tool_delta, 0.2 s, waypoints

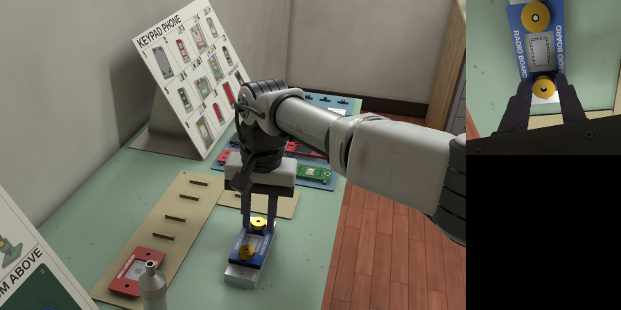R 47 516 617, 0 100 0, -98 0 18, 30. Base. Camera 563, 0 53 85, 100 -1 0

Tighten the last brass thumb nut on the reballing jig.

R500500499500500500484 B500500500
